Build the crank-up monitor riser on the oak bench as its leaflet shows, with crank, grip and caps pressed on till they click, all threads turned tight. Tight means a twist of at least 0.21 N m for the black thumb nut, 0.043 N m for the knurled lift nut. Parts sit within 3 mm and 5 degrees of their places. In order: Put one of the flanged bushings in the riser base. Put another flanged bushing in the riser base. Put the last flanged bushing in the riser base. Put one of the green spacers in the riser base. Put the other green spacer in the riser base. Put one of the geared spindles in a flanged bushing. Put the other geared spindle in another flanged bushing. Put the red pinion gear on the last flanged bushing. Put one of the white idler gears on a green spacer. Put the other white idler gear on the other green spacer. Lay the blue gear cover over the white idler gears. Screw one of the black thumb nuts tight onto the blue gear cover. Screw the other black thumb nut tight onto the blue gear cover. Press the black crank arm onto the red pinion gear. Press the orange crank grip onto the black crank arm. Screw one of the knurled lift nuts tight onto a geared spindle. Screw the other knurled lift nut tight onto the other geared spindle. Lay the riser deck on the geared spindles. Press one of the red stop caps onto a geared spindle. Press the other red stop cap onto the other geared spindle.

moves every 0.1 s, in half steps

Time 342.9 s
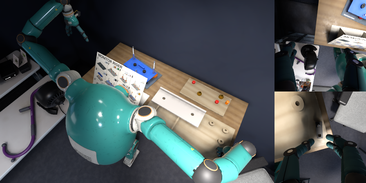C558 R608741284500600500560500420031t500475646i512523646m488524647e546648259 L398664463500600500586500449126t500575645i512426647m488426647e342641427

hold
hold
R501524501
R500548503
R500552503500498500500
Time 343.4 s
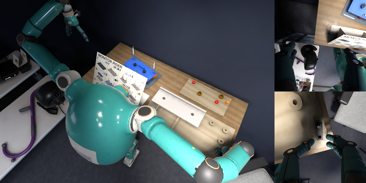C558 R608746284500600500560500420031t500475646i512523646m488524647e549649260 L398664463500600500586500449126t500575645i512426647m488426647e342641427

R500540500
R500526500
R500516500
R500508500
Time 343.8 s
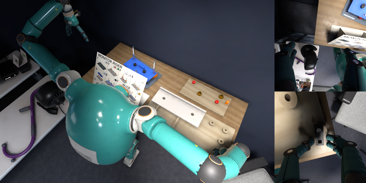C558 R608752284500600500561500421031t500475646i512523646m488524647e552650262 L398664463500600500586500449126t500575645i512426647m488426647e342641427

hold
hold
Rt500506500i500496500m500495500
hold
Rt500506500
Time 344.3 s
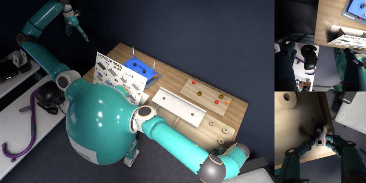C558 R608753284500600500561500421025t500479646i512521646m488521646e552650262 L398664463500600500586500449126t500575645i512426647m488426647e342641427

Rt500506500i500496500m500495500
Rt500506500i500496500m500495500
Rt500501499m500499500
Rt500507497i500496499m500495498
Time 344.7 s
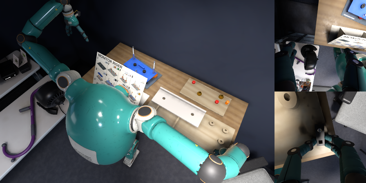C558 R608752284500600500561500421019t500482646i512518647m488519647e552650262 L398664463500600500586500449126t500575645i512426647m488426647e342641427

Rt500519491i500487495m500486494
Rt500529485i500479491m500478491
Rt500530483i500477490m500476490
hold
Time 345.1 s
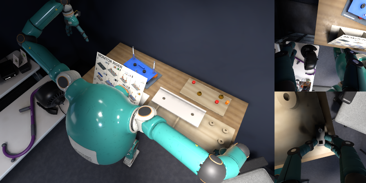C558 R608753284500600500561500421016t500485645i512518646m488518646e552650262 L398664463500600500586500449126t500575645i512426647m488426647e342641427

Ri500477489m500476489
Rt500528484i500476489
hold
hold
R501488501
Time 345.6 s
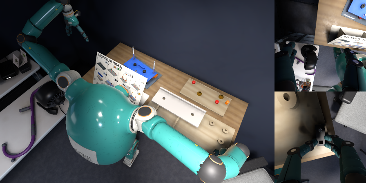C558 R608753284500600500561500421016t500485644i512518646m488518646e552650262 L398664463500600500586500449126t500575645i512426647m488426647e342641427

R504476507e491500492
R510472527500502500500e501502501
R518470554500506500500e514500514
R507466579499510501500e519496518
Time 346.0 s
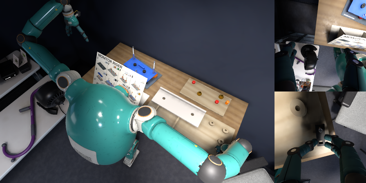C558 R611747290500600500559500419016t500485644i512518646m488518646e552650263 L398664463500600500586500449126t500575645i512426647m488426647e342641427

R491460595500514500500e514494514
R476458596500516500500e510494513
R464460594501518501500e510496513
R460460592501518501500e511498514
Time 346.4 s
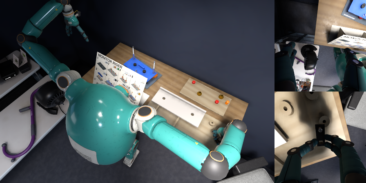C558 R606738311500600500550500413016t500485644i512518646m488518646e555649266 L398664463500600500586500449126t500575645i512426647m488426647e342641427

R457462592501518501500e516500515
R454464592499518501500e521502521
R452462592500518503500
R447466591500518503500
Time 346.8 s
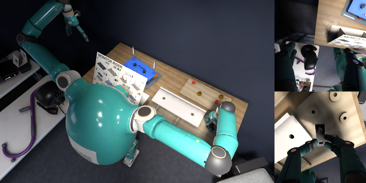C558 R597730331500600500537500407016t500485644i512518646m488518646e559649270 L398664463500600500586500449126t500575645i512426647m488426647e342640427

R447466588501520501500
R444468588500520500500
R443468587500520500500
R442468588500518503500
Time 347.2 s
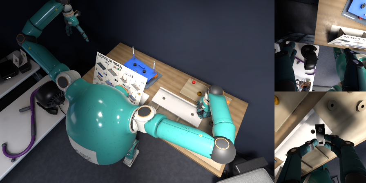C558 R585723350501600500524500403016t500485644i512518646m488518646e566650279 L398664463500600500586500449126t500575645i512426647m488426647e342640427

R442470588500518503500t500527485m500475489
R440472587501520501500
R439472586500520500500
R436472586500520500500
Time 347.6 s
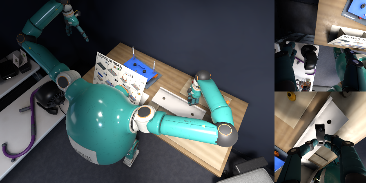C558 R572716369500600500510500400016t500485644i512518646m488518646e574651294 L398664463500600500586500449126t500575645i512426647m488426647e342640427

R437474584500520503500e521496590
R436476586500520503500
R436476586500520500500
R433480583500520500500
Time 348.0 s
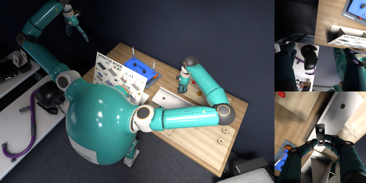C558 R559711387500600500495500400016t500485644i512518646m488518646e578650315 L398664463500600500586500449126t500575645i512426647m488426647e342640427

R433480583501520501500
R430482583501520501500
R430484583500518500500e480486601
R429486581500518500500
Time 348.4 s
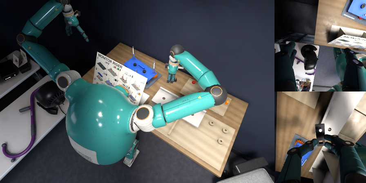C558 R544707405500600500481500402016t500485644i512518646m488518646e576649337 L398664463500600500586500449126t500575645i512426647m488426647e342641427

R426488581500520500500
R426492581500520500500
R426496579501520501500
R423500579501520501500
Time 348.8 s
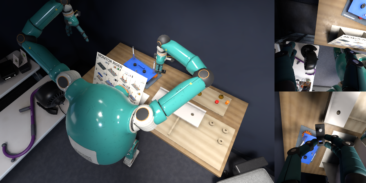C558 R530705421501600499468500405016t500485644i512518646m488518646e567648359 L398664463500600500586500449126t500575645i512426647m488426647e342641427

R423504576500520500500
R420510573500520500500e433498580
R420516570501518501500
R419524566501518501500t500527486i500475488
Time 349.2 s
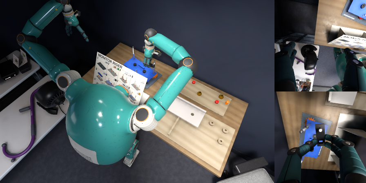C558 R511707439500600499453500412016t500485644i512518646m488518646e552648377 L398664463500600500586500449126t500575645i512426647m488426647e342640427

R419536560500518500500
R419548552501516499500
R421560541503514500500
R428574525501512501500
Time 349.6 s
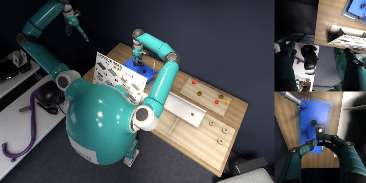C558 R493717450500600500442500418016t500485645i512517646m488518646e537654390 L398664463500600500586500449126t500575645i512426647m488426647e342641427

R441580512500508500500
R458574500500506500500
R470558493
R483538492
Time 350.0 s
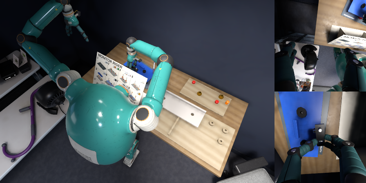C558 R483732451500600499438500421016t500485645i512517646m488518646e530662394 L398664463500600500586500449126t500575645i512426647m488426647e342641427

R490520496
R497508500
R500502500
hold
hold
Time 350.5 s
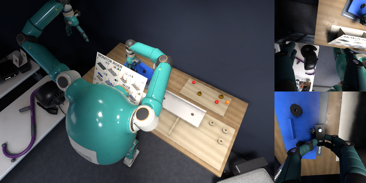C558 R482735451500600500439500421016t500485645i512517646m488518646e530663395 L398664463500600500586500449126t500575645i512426647m488426647e342641427

R500500500
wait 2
R516502504496504501500
R531504508492506500500
R538504509493506499500
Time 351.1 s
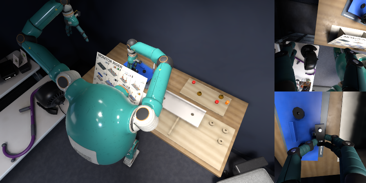C558 R486735452500600497437497423016t500485645i512517646m488518646e531664395 L398664463500600500586500449126t500575645i512426647m488426647e342641427

R534506508
R523508505
R511510503
R504508501
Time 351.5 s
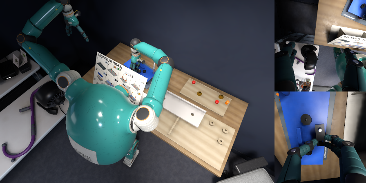C558 R491737453500600495436497423016t500485645i512517646m488518646e532665394 L398664463500600500586500449126t500575645i512426647m488426647e342641427

R500506500
R499504499
R500506500
R500506500
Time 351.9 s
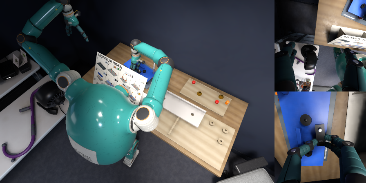C558 R491738453500600496436497423016t500485645i512517646m488518646e532666394 L398664463500600500586500449126t500575645i512426647m488426647e342641427

R500506500
hold
hold
R500500500
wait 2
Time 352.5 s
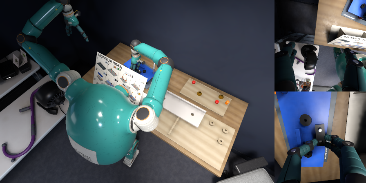C558 R491739453500600496436497423016t500485645i512517646m488518646e532666394 L398664463500600500586500449126t500575645i512426647m488426647e342641427

R500502500500508500500
R500504500500518500500
R501504499500524500500
R501504499500520500500
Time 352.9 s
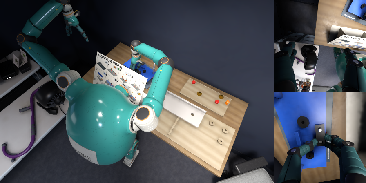C558 R491740453500600496426497432016t500485645i512517646m488518646e532667394 L398664463500600500586500449126t500575645i512426647m488426647e342641427

R500504500500506500500
R500506500500494500500
R500512500
R500516500500496500500t500526487i500475488
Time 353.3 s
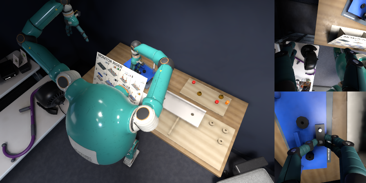C558 R491741453500600496427497431015t500485645i512517646m488518646e532667394 L398664463500600500586500449126t500575645i512426647m488426647e342641427

R500520500
R500524500
R500524500t500529484i500478491m500477490
hold
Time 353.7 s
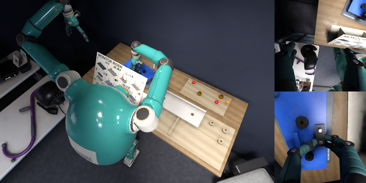C558 R491741453500600496428497431015t500485645i512517645m488517646e532668394 L398664463500600500586500449126t500575645i512426647m488426647e342640427

hold
hold
R500510500
R500502500
R500496500
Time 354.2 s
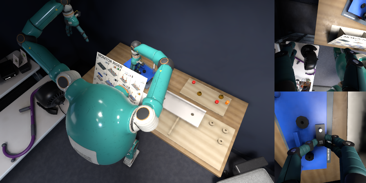C558 R491741453500600496428497431015t500485644i512518646m488518646e532668394 L398664463500600500586500449126t500575645i512426647m488426647e342641427

R500494500
R500494500
hold
R500496500
hold
Rt500532481i500474488m500473488
R500500500t500534478i500472486m500471486
R500502500t500527485i500478491m500477491
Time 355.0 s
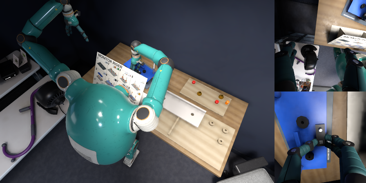C558 R491741453500600496428497431015t500485644i512518646m488518646e532667394 L398664463500600500586500449126t500575645i512426647m488426647e342641427

Rt500510496i500492498m500492498
Rt500499500i500501500m500501500
Rt500498500i500502500m500502500
Rt500497500i500503500m500503500
Rt500497500i500503500m500503500
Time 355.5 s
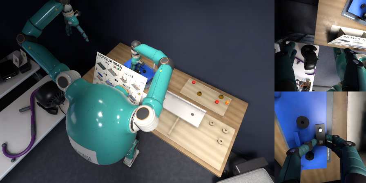C558 R491741453500600496428497431021t500482645i512520646m488521647e532667394 L398664463500600500586500449126t500575645i512426647m488426647e342641427

hold
Rt500497500i500501500m500501500
Rt500497500
Rt500497500
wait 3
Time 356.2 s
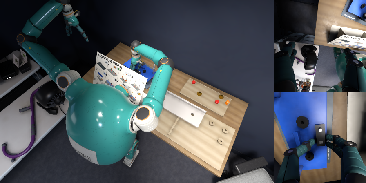C558 R491741453500600496428497431028t500477645i512522646m488522647e532667394 L398664463500600500586500449126t500575645i512426647m488426647e342641427

R500476500
R500450500
R500424500
R499410499
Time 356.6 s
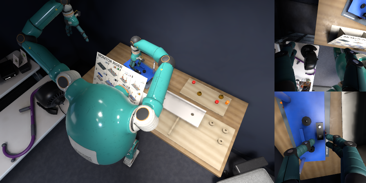C558 R491729452500600496428497431028t500477645i512522646m488522647e533662394 L398664463500600500586500449126t500575645i512426647m488426647e342641427

R500396500
R501392501
R501388501
R501390501
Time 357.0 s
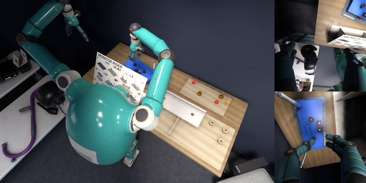C558 R491705453500600496428497431028t500477645i512522646m488522647e531651392 L398664463500600500586500449126t500575645i512426647m488426647e342641427

R500402500
R500416500
R500430500
R500444500
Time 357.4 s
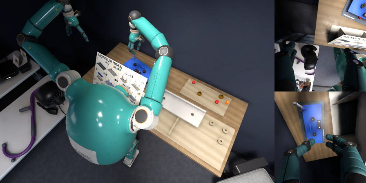C558 R491688452500600496428497431028t500477645i512522646m488522647e527642390 L398664463500600500586500449126t500575645i512426647m488426647e342641427

R500468500
hold
R500500500
hold
B500500501
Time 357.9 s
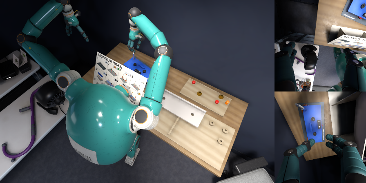C558 R491685452500600496428497431028t500477645i512522646m488522647e526640390 L398664463500600500586500449126t500575645i512426647m488426647e342641427

B500499509
B501496524
B502494542
B503492555
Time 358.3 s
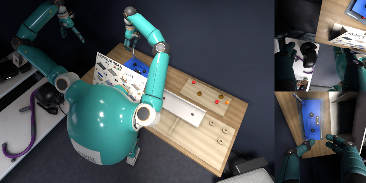C558 R482685456500600496434497425028t500477645i512522646m488522647e523640395 L389664458500600500590500457126t500575645i512426647m488426647e338641420

B503490564
B503490567
B503490566
B502492558
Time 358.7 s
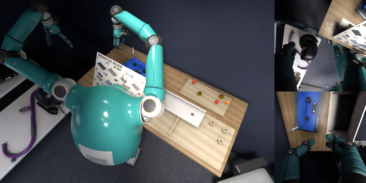C558 R463685460501600496450497413028t500477645i512522646m488522647e516640408 L371664444500600500597500476126t500575645i512426647m488426647e329641397

B502493547
B501496531
B501498514
hold
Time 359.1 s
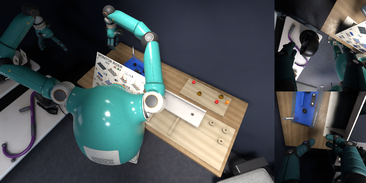C558 R456685461502600496457497410028t500477645i512522646m488522647e510640415 L365664438500600500599500483126t500575645i512426647m488426647e326641384

hold
hold
hold
R522498490t500502500i500497500m500497500
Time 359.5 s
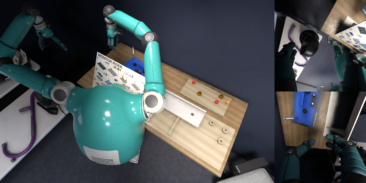C558 R456685461501600496457497410028t500477645i512522646m488522647e511640415 L365664438500600500599500483126t500575645i512426647m488426647e326641385

R546498481t500505499i500496499m500495499
R571502472t500502500i500498500m500497500
R587510464t500507498i500494499m500494498
R596516460500500500500t500499500i500501500m500501500
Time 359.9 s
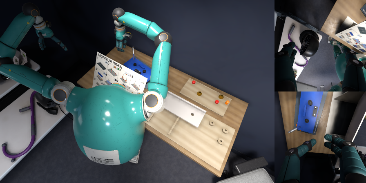C558 R472686454501600496457497410018t500482644i512518646m488517646e528639412 L365664438500600500599500483126t500575645i512426647m488426647e326641384

R598520459t500499501i500501501
R599522456500500500500i500502501
R600522458m500501501
R600522458
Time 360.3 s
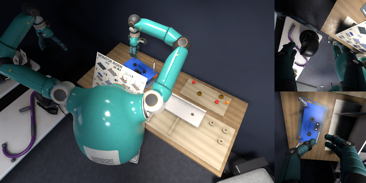C558 R494691445501600497457498410023t500480645i512520647m488520647e551641404 L365664438500600500599500483126t500575645i512426647m488426647e326641384

R600524458
R600524458500500500500
R600524458e577512429
R598524459e568508424
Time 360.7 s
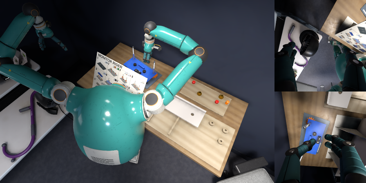C558 R512696437500600498457498410023t500480645i512520647m488520647e569644390 L365664438500600500599500483126t500575645i512426647m488426647e326641384

R598526459
R600526460500500500500
R600526460502500499500
R600526458
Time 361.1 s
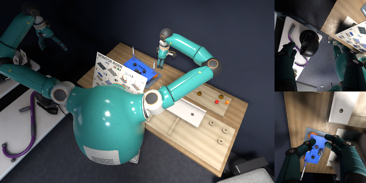C558 R537702427500600498457498410023t500480645i512520647m488520647e582647372 L365664438500600500599500483126t500575645i512426647m488426647e326641384

R598526459
R599526461
R597528462
R596528460
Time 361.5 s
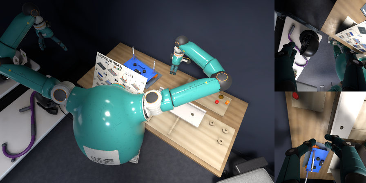C558 R558708418500600498457498410023t500480645i512520647m488520647e588650353 L365664438500600500599500483126t500575645i512426647m488426647e326641384

R600528458502500499500
R598526459
R600528458
R599528461501500497500
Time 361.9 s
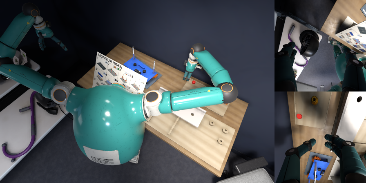C558 R579714409500600498457498410023t500480645i512520647m488520647e589650337 L365664438500600500599500483126t500575645i512426647m488426647e326641384

R600528460
R600530460
R600530460
R598530459502500499500
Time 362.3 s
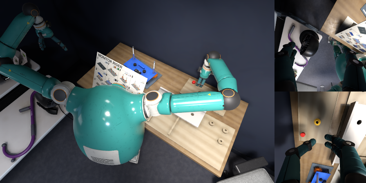C558 R600721400500600499457499410023t500480645i512520647m488520647e588650329 L365664438500600500599500483126t500575645i512426647m488426647e326641384

R598530459e498504481
R600530458e500506491
R599530461e503508501
R598532459
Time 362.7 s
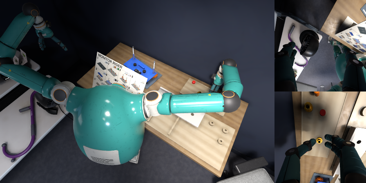C558 R619726392499600499457499410023t500480645i512520647m488520647e588651326 L365664438500600500599500483126t500575645i512426647m488426647e326641384

R597534462
R598534459501500497500
R596536460
R585534465
